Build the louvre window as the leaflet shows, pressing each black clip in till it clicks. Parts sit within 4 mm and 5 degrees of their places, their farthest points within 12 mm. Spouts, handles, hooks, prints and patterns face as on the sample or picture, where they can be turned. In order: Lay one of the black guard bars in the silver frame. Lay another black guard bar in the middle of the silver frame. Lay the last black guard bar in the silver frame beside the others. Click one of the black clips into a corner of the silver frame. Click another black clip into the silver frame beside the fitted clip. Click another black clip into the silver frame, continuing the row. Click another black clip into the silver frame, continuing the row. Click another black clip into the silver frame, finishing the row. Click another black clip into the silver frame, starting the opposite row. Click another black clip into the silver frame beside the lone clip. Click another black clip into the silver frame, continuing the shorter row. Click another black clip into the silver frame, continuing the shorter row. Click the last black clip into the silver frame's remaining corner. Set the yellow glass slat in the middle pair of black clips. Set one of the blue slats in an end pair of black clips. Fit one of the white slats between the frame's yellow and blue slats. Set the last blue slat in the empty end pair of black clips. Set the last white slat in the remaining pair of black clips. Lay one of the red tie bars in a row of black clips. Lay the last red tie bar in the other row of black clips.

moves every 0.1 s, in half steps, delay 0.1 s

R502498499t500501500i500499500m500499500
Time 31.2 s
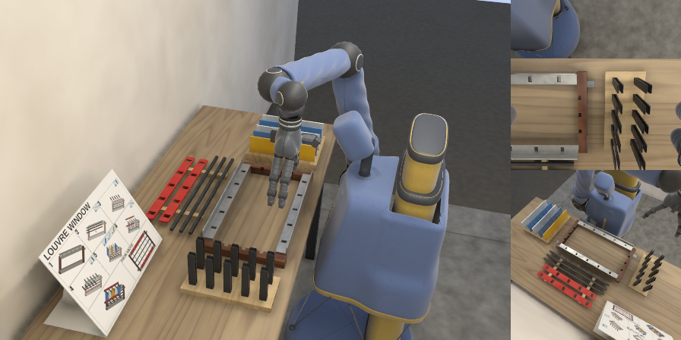C533 R523708564501600500469500405152t500408677i515590678m485590678e574660671

R503498501500514500500t500509500i500491500m500491500
R503498501500538500500t500512500i500488500m500488500e507498501
R503498501500564500500t500511499i500489499m500489499e504498500
R502498499500584500500t500508499i500490499m500490499e500500500
R502498499500596500500t500506500i500489500m500489500e500500500
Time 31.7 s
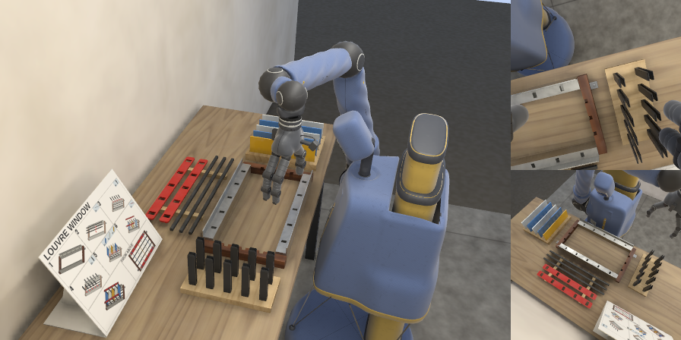C533 R523708564501600500446500416135t500420677i515578678m485578678e575660671

R502498499500600500500t500506500i500488500m500488500e500502500
R502498499500600500500t500506500i500488500m500488500e499500498
R503498501500600500500t500507500i500488500m500488500e499500498
R503498501500600500500t500508500i500488500m500488500e499500498
R503498501500600500500t500509500i500488500m500488500e497502499
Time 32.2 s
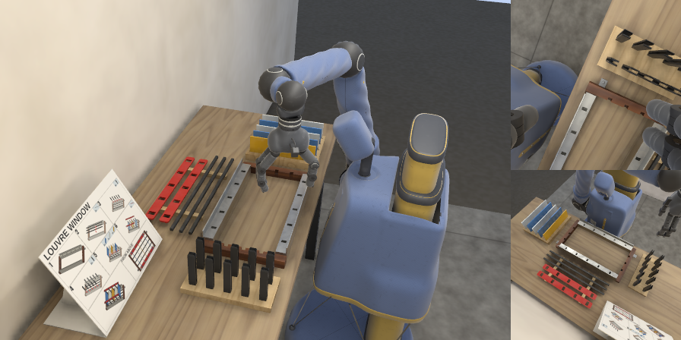C533 R523708564501600500400501498104t500432677i515558678m485558678e575660671

R502498499500600500500t500509500i500488500m500488500e497502499
R502498499500602500500t500509500i500488500m500488500e499502498
R504498498500602500500t500510500i500488500m500488500e500502500
R504498498500596500500t500510500i500488500m500488500e498502501
R503498501500580500500t500511500i500488500m500488500e497500499
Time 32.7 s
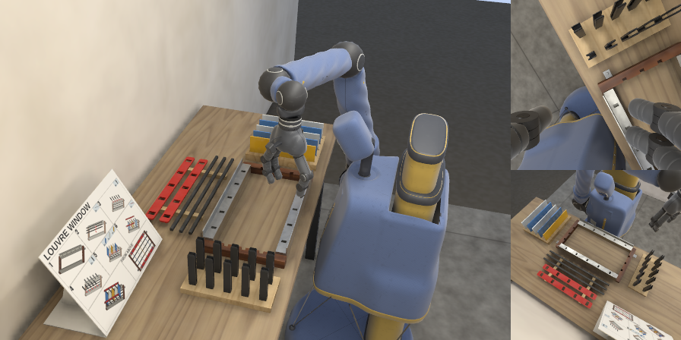C533 R523708564501600500437501578071t500446677i515540678m485540678e575660671

R503498501500560500500t500512500i500488500m500488500e497500499
R502500499500534500500t500512500i500488500m500488500
R502500499t500512500i500488500m500488500
Rt500512500i500495500m500495500
Rt500513500i500495500m500495500
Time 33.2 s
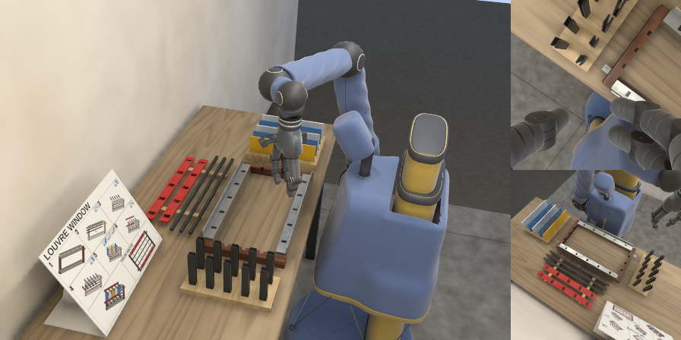C533 R523708564501600500470500595035t500464677i515522678m485522678e575660671

Rt500513500i500496500m500496500
Rt500502500i500499500m500499500
R504496500t500508497i500491498m500491498
Rt500505500i500499500m500499500
Rt500509497i500494498m500494498
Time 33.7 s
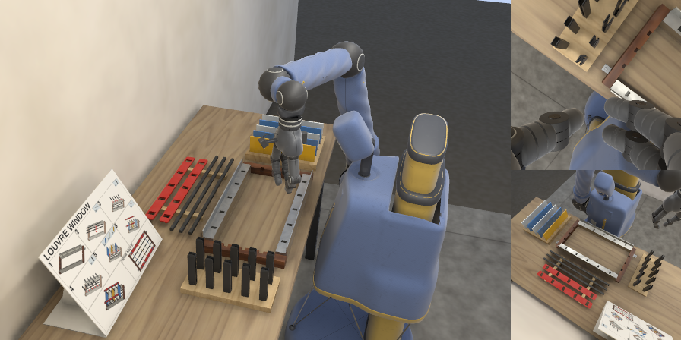C533 R523708564500600500469500595019t500476676i515518678m485518678e575660671

Rt500516494i500489495m500489495
Rt500499501i500502501m500502501
hold
Rt500492504i500508503m500508503 B499502499
B495507497
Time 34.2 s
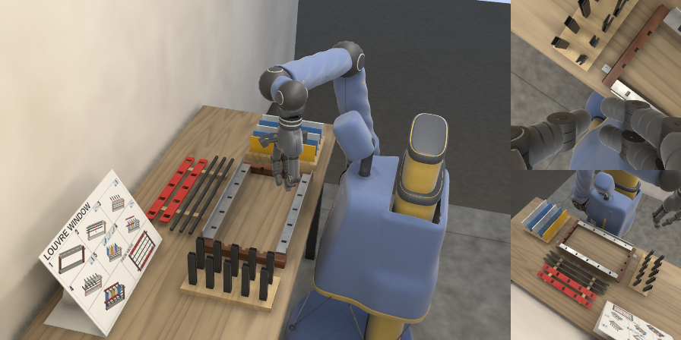C533 R523708564500600500469501595010t500482676i515515678m485515678e575660671

B490514493
B485521490
B480528486
B476534483
R503500496 B472540480
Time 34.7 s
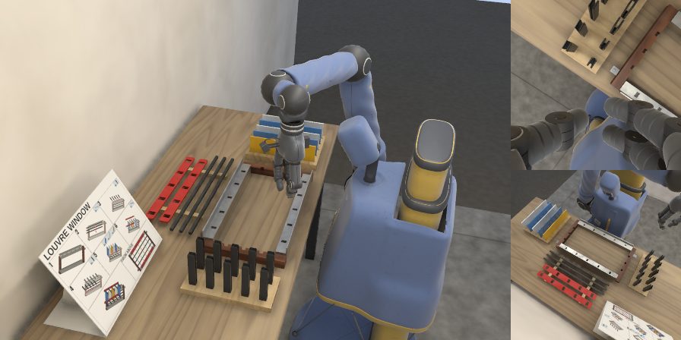C533 R524708556500600499473501596014t500481677i515517678m485517678e579660662

B468545478
B465550476
B463554474
B461557473
B459559471
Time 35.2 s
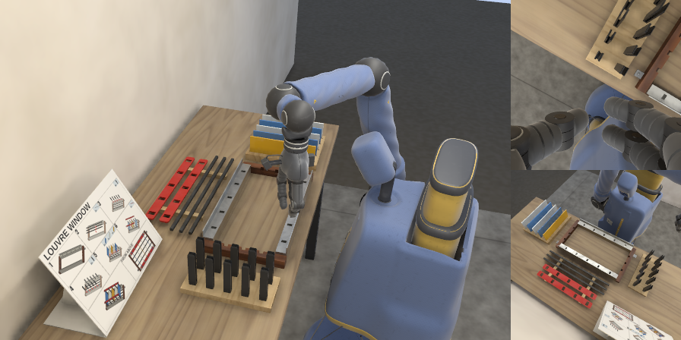C533 R525708534500600499481501598014t500481677i515517678m485517678e588660637

B458560471
B458561471
B459560471
B460559471
B461556473
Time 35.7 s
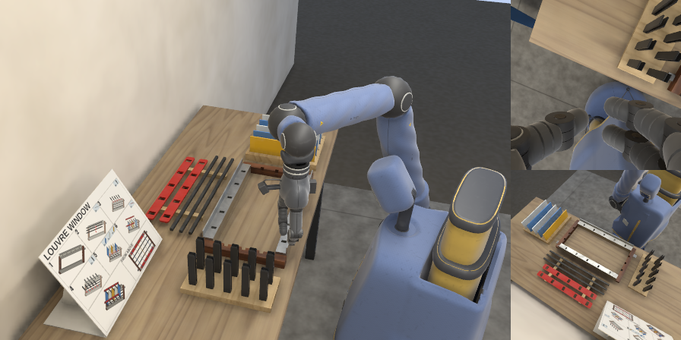C533 R523708506500600500491500600014t500481677i515517678m485517678e597660603

B463553474
B466549476
B469545478
B473539481
B477533484
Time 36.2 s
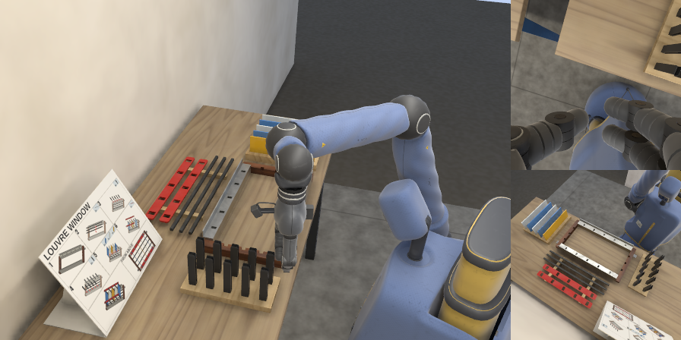C533 R520708484500600500500500600014t500481677i515517678m485517678e602660573

B481526488
B486519491
B491512494
hold
hold
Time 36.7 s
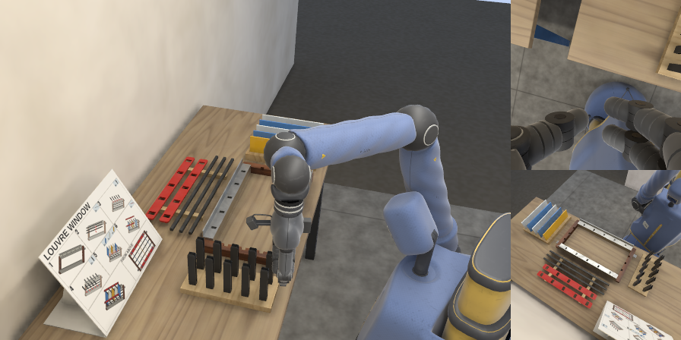C533 R518708475500600500504500600014t500481677i515517678m485517678e603660558

hold
hold
hold
hold
hold
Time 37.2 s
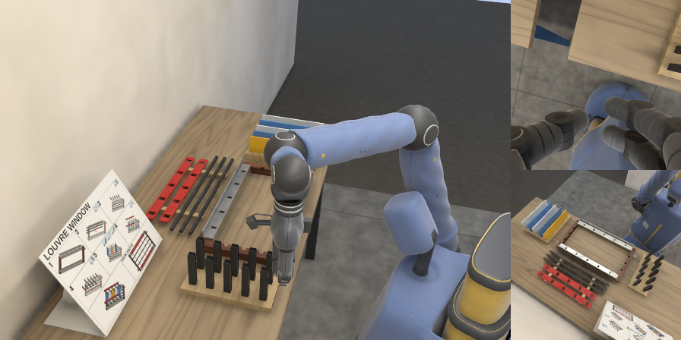C533 R518708475500600499504500600014t500481677i515517678m485517678e603660558

hold
R502498499500502500500
R500496500497506499500
R498494501495512498500
R494490505495520498500
R492488506492526497500
R488486508489532496500
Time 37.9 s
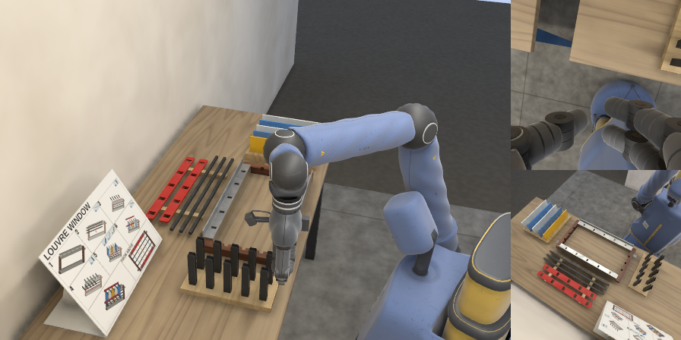C533 R517707476501600497512503599014t500481677i515517678m485517678e603660560

R483484511487540496500
R479482513486546494500
R475478517485552492500
R468478521482558491500
R462476526481562489500
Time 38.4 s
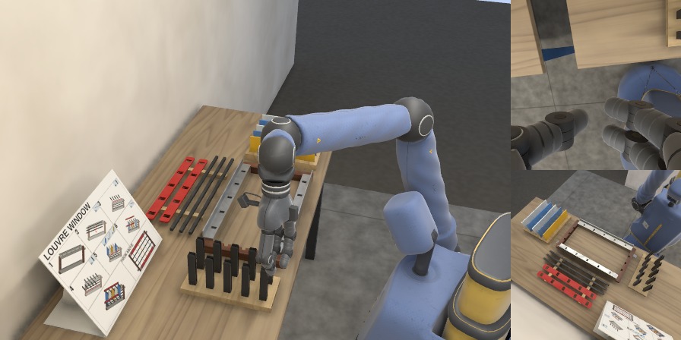C533 R512703479503599484548512587014t500481677i515517678m485517678e602659569

R455474532480566488500
R447474538478572487500
R441474548477578485500
R437476557478580482500
R431480567477582480500
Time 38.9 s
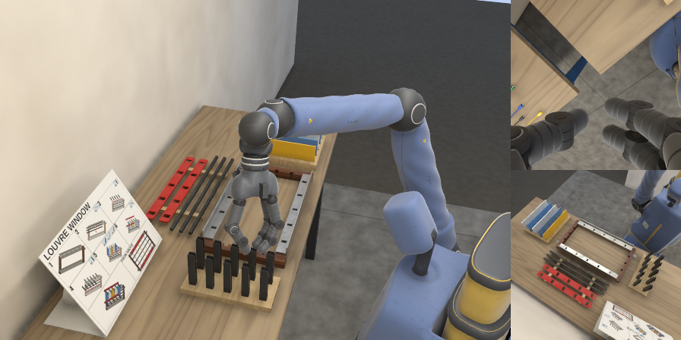C533 R499697488500594465591515539014t500481677i515517678m485517678e602659583

R424484576476586479500
R421488587476588479500
R420492599475590477500
R421500610476590474500e502512575
R423508622476590474500e500516576
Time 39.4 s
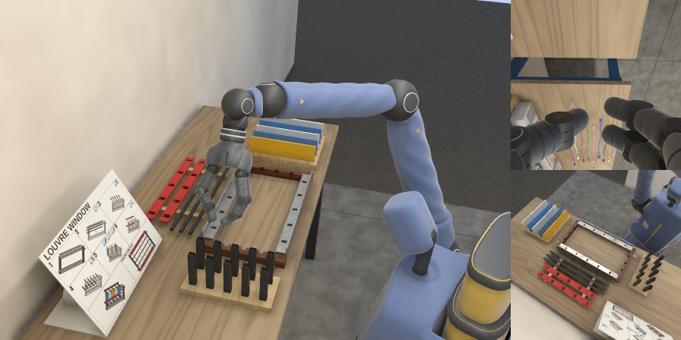C533 R479694509485586450592494462014t500481677i515517678m485517678e602661601

R426514632477590473500
R432520640477590473500
R441528644477588473500
R450538649479586472500
R458544651480584474500e503522563
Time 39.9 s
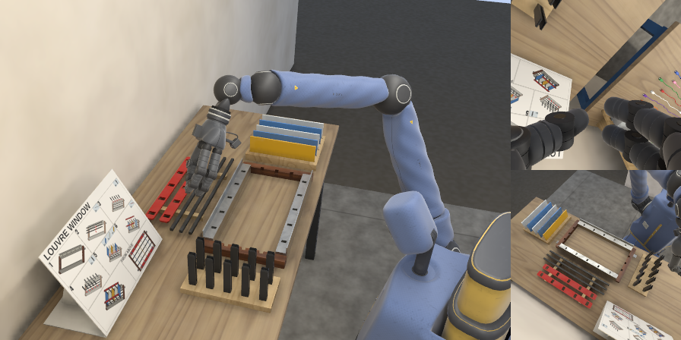C533 R462698541468581450541465416014t500481677i515518678m485518678e603666620

R468548649483580475500e500524563
R478552648483578475500e502524557
R489554642486574476500e505522549
R499554635488570477500e505520545
R506554627489566479500e503520541
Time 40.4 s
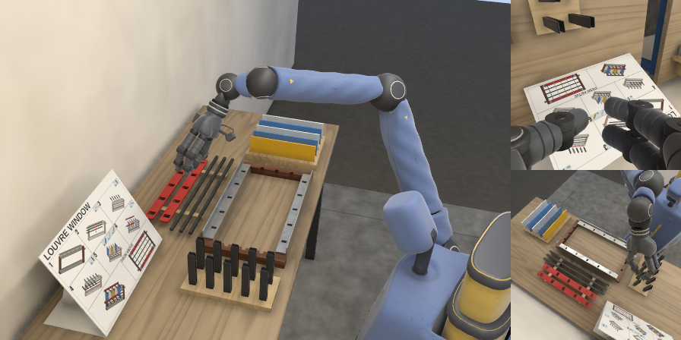C533 R453712584455582465461447425014t500481677i515518678m485518678e604672637

R511552615492560479500e503520537
R516550606494554483500e501520533
R518544594495548485500e501516529
R521540581495542487500e501514524
R520534566498536487500e498512519
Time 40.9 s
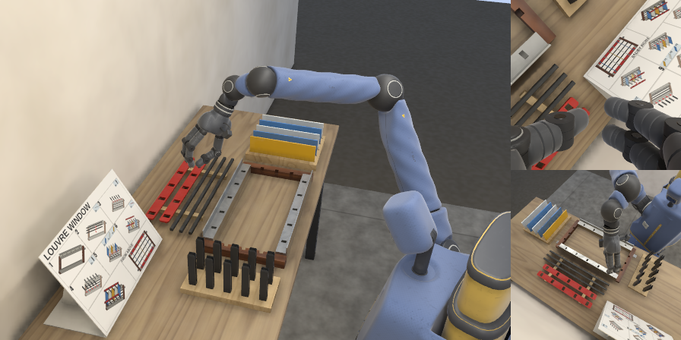C533 R456726615455587480422451461014t500481677i515518678m485518678e606678648

R518530554499530489500
R515522542498524492500
R513514529499516494500
R508506516500510496500
hold
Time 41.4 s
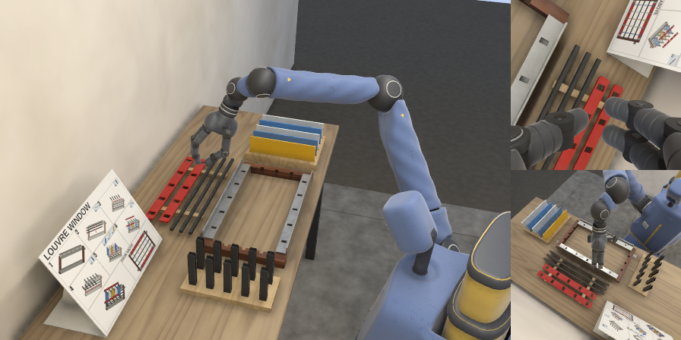C533 R461734630458590488411457484014t500481677i515518678m485518678e607681653

R501498497
hold
hold
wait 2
R499498494
hold
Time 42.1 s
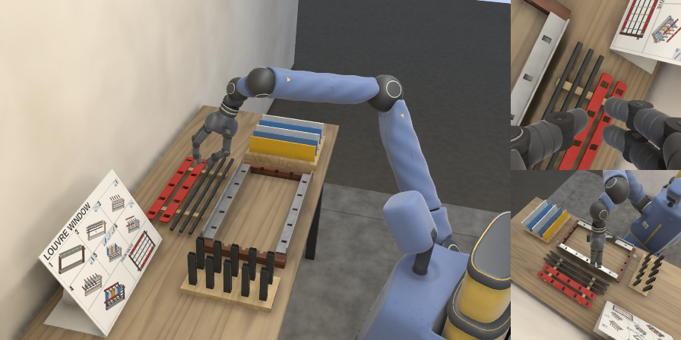C533 R461734631459591489410458486014t500481677i515518678m485518678e607680652

hold
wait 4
Re495500507
Re494496510
hold
Re495494512
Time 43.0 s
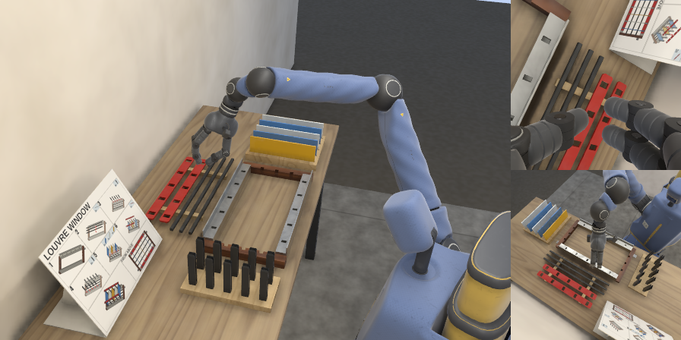C533 R461734630459591489410458486014t500481677i515518678m485518678e606680653

Re496492513
R499498498e497490515
Re497492515
Re497488515
Re496486518
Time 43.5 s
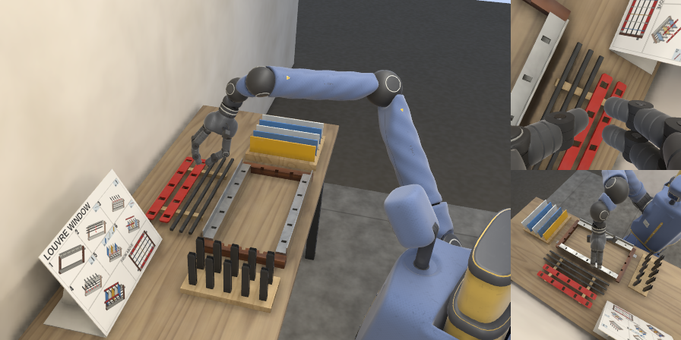C533 R461734630459591489410458486014t500481677i515518678m485518678e606677655

Re496486518
Re496486518
Re494484519
Re495482521
Re495482521
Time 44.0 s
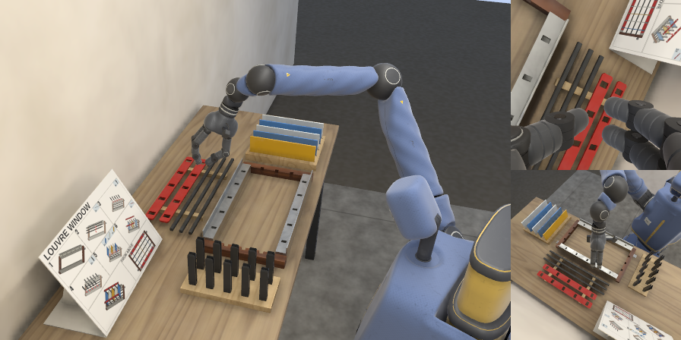C533 R461734630459591489410458486014t500481677i515518678m485518678e606672659

Re495482521
Re495480521
Re493478522
Re492478520
Re492478520
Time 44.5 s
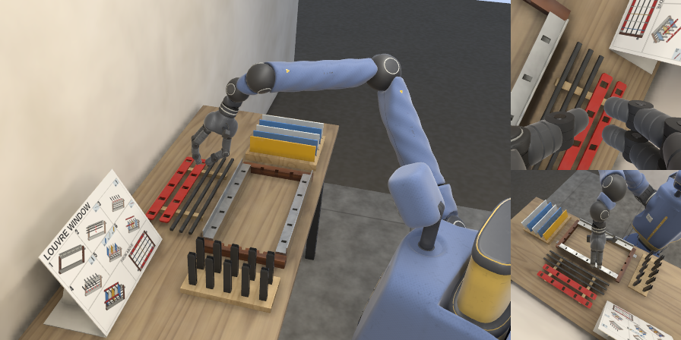C533 R461734630459591489410458486014t500481677i515518678m485518678e605666664

Re492478520
Re492478520
R499498498e492480520
Re491480518
Re491480518
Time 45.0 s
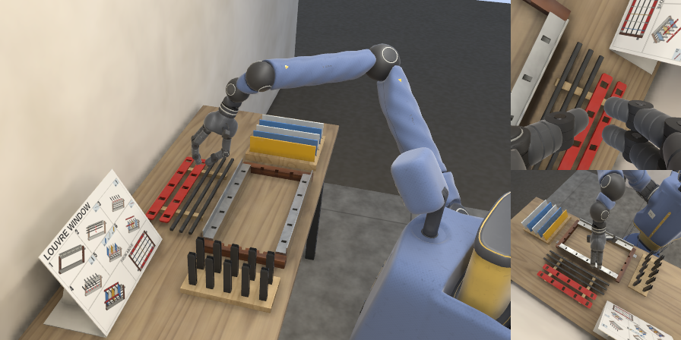C533 R461734630459591489410458486014t500481677i515518678m485518678e604659668

Re491480518
Re491480518
Re490480516
Re490480516
Re490480516
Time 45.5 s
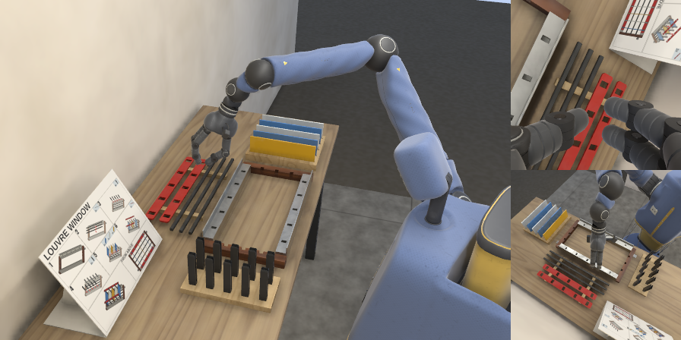C533 R461734630459591489410458486014t500481677i515518678m485518678e602653672

Re490478516
Re490478516
Re489478514
Re489480514
Re489480514
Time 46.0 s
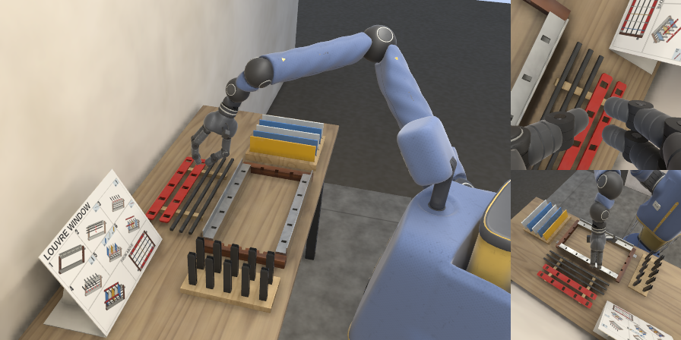C533 R461735630459591489410458486014t500481677i515518678m485518678e600646675

Re489480514
Re489480514
Re489480514
R499496498e487480513
Re487480513
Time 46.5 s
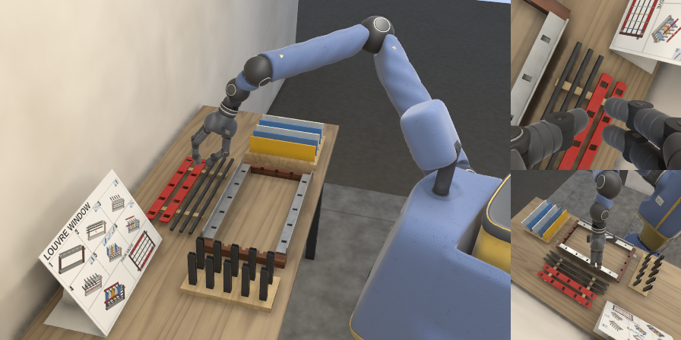C533 R461734630459591489410458486014t500481677i515518678m485518678e598640678

Re487480513
Re488480513
Re488482511
Re488482511
Re488482511
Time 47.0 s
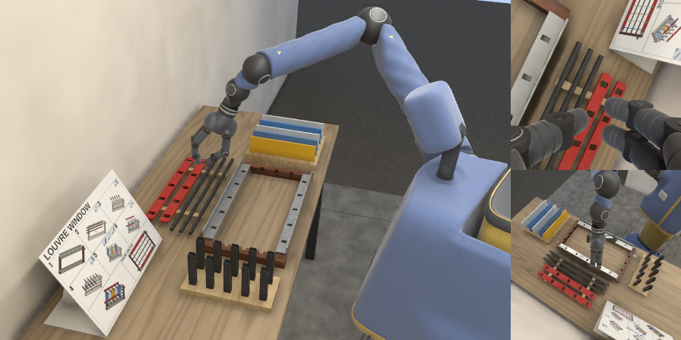C533 R461735630459591489410458486014t500481677i515518678m485518678e595633681

Re488484511
Re489486510
Re490488507
Re490490507
R500496496e492492506
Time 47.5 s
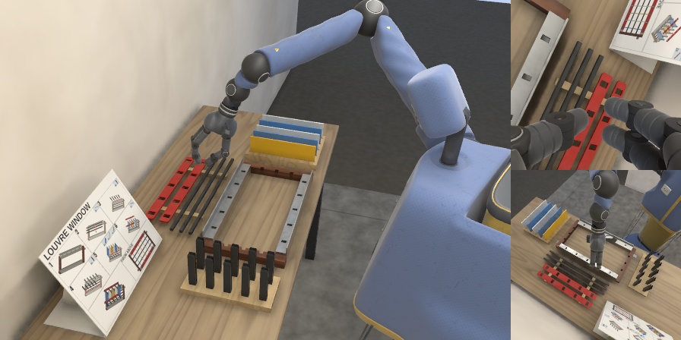C533 R461734630459591489410458486014t500481677i515518678m485518678e593628683

Re492492506
R499496498e492494506
Re495494507
Re494496505
hold
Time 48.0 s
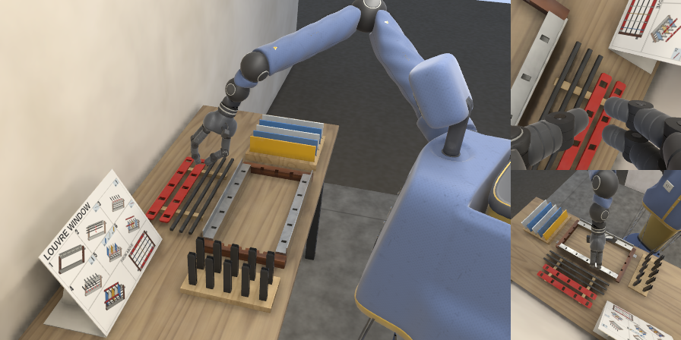C533 R461734630459591489410458486014t500481677i515518678m485518678e591625684

Re496500504
hold
Re496498504
hold
hold
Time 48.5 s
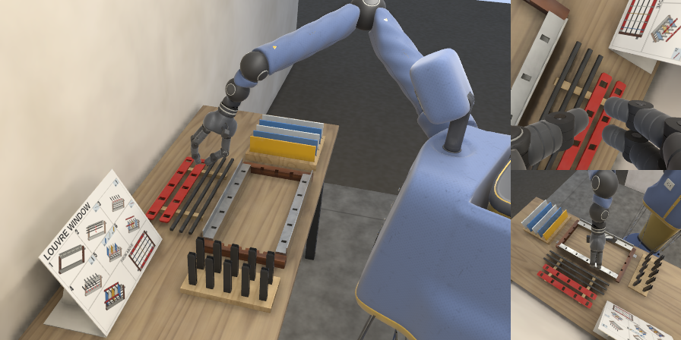C533 R461734630459591489410458486014t500481677i515518678m485518678e590624685

hold
hold
hold
hold
R501498497e496502504
Re494498505
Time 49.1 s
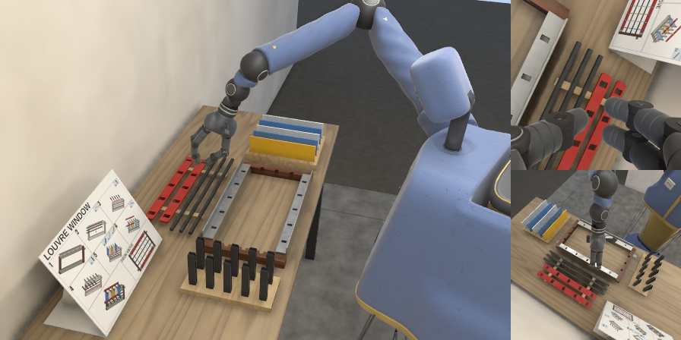C533 R461734630459591489410458486014t500481677i515518678m485518678e590623685

Re492494506
Re490492507
Re488490508
Re488488508
Re486488507
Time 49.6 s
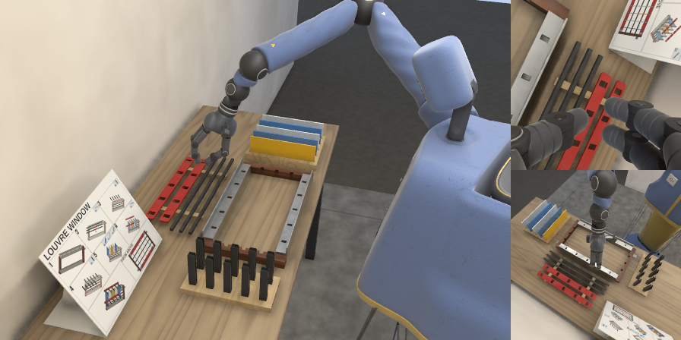C533 R461734630459591489410458486014t500481677i515518678m485518678e588620686

Re486486507
Re486486507
Re486488507
Re488488506
Re489490505
